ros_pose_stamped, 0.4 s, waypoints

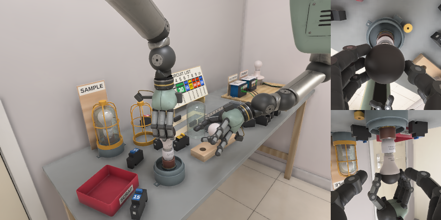R 346 115 149, 61 71 -34, -76 65 -1, 57, tips 0 -38 145, 23 100 131, 0 36 146, -23 99 132. L 420 212 181, 0 0 -100, 41 -91 0, 54, tips 0 34 145, 23 -30 146, 0 -37 147, -23 -28 146. Base. Camera 34 656 494, 61 -70 -38, -77 -63 -6
right_pose: {position: {x: 0.3458, y: 0.1151, z: 0.1493}, orientation: {x: -0.348, y: 0.741, z: 0.237, w: 0.524}}
right_gripper: {position: 0.0566}
right_thumb: {thumb_x: 0.0000, thumb_y: -0.0379, thumb_z: 0.1450}
right_index: {index_x: 0.0230, index_y: 0.1001, index_z: 0.1314}
right_middle: {middle_x: 0.0000, middle_y: 0.0364, middle_z: 0.1464}
right_ring: {ring_x: -0.0230, ring_y: 0.0994, ring_z: 0.1321}
left_pose: {position: {x: 0.4198, y: 0.2116, z: 0.1813}, orientation: {x: 0.978, y: 0.210, z: 0.002, w: 0.000}}
left_gripper: {position: 0.0535}
left_thumb: {thumb_x: 0.0000, thumb_y: 0.0344, thumb_z: 0.1445}
left_index: {index_x: 0.0230, index_y: -0.0303, index_z: 0.1459}
left_middle: {middle_x: 0.0000, middle_y: -0.0369, middle_z: 0.1470}
left_ring: {ring_x: -0.0230, ring_y: -0.0276, ring_z: 0.1457}
base: {forward: 0.0000, left: 0.0000, turn_left: 0.000}

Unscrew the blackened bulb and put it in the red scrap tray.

right_pose: {position: {x: 0.3455, y: 0.1160, z: 0.1492}, orientation: {x: -0.348, y: 0.741, z: 0.236, w: 0.523}}
right_gripper: {position: 0.0574}
right_thumb: {thumb_x: 0.0000, thumb_y: -0.0388, thumb_z: 0.1452}
right_index: {index_x: 0.0230, index_y: 0.1034, index_z: 0.1282}
right_middle: {middle_x: 0.0000, middle_y: 0.0371, middle_z: 0.1461}
right_ring: {ring_x: -0.0230, ring_y: 0.1031, ring_z: 0.1283}
left_pose: {position: {x: 0.4193, y: 0.2137, z: 0.1817}, orientation: {x: 0.790, y: 0.613, z: 0.001, w: 0.000}}
left_gripper: {position: 0.0388}
left_thumb: {thumb_x: 0.0000, thumb_y: 0.0050, thumb_z: 0.1354}
left_index: {index_x: 0.0230, index_y: -0.0161, index_z: 0.1428}
left_middle: {middle_x: 0.0000, middle_y: -0.0132, middle_z: 0.1419}
left_ring: {ring_x: -0.0230, ring_y: -0.0178, ring_z: 0.1435}
base: {forward: -0.0001, left: 0.0002, turn_left: 0.000}
